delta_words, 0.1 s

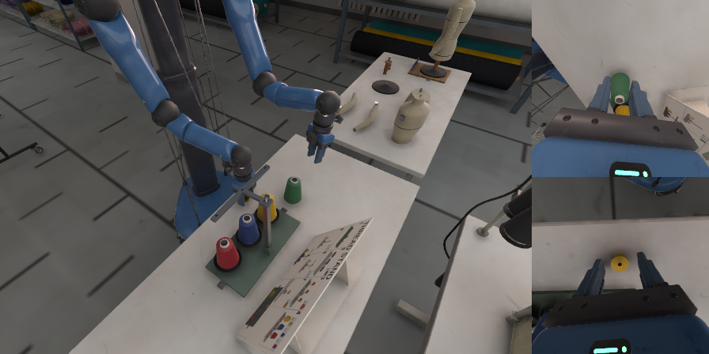R -93 864 688, 0 100 0, 46 0 89, 58. L 174 701 749, -8 100 -4, 47 0 -88, 34. Base. Camera 884, -1 74 68, 100 1 0

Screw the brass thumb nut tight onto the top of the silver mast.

R down 3 close 40 L right 0 tipaway 0 B500500500
